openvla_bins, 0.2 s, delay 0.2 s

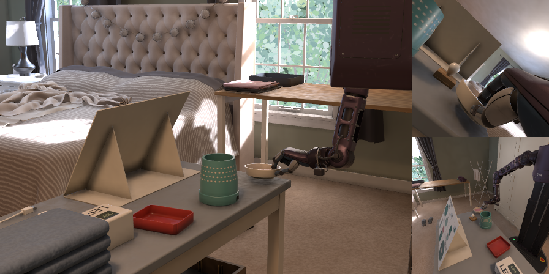R 212 105 1670, -57 66 49, -65 -73 22, 0, tips 14 36 102, 14 47 104, 5 45 104, -8 36 47, -18 35 43. Base. Camera 516, -1 -98 -22

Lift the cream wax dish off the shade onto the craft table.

128 133 129 127 129 124 0 127 119 133 127 133 130 129 132 130 128 128 128 128 128 128 128 128 128
